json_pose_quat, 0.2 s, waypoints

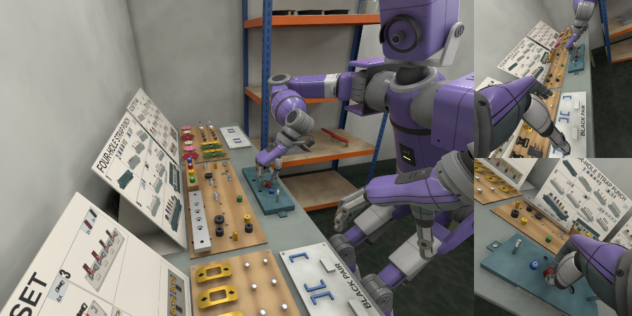R 458 -108 35, 0 -1 -100, 100 2 0, 5, tips 15 33 124, 16 60 126, 6 45 63, -10 43 56. L 411 315 186, 0 -1 -100, -59 81 -1, 96, tips 15 12 123, 21 -106 124, 4 -106 125, -13 -107 122. Base. Camera 696 554 478, -18 -88 -45, -98 21 -3
{"right": {"position": [0.458, -0.108, 0.035], "rotation": [0.004, 0.702, 0.713, -0.001], "gripper": 0.005, "thumb": [0.015, 0.033, 0.124], "index": [0.016, 0.060, 0.126], "middle": [0.006, 0.045, 0.063], "ring": [-0.010, 0.043, 0.056]}, "left": {"position": [0.411, 0.315, 0.186], "rotation": [0.001, -0.310, 0.951, -0.004], "gripper": 0.096, "thumb": [0.015, 0.012, 0.123], "index": [0.021, -0.106, 0.124], "middle": [0.004, -0.106, 0.125], "ring": [-0.013, -0.107, 0.122]}, "base": [0.000, 0.000, 0.000]}

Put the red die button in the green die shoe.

{"right": {"position": [0.458, -0.108, 0.034], "gripper": 0.000, "thumb": [0.016, 0.044, 0.121], "index": [0.018, 0.049, 0.122], "middle": [0.006, 0.044, 0.063]}}
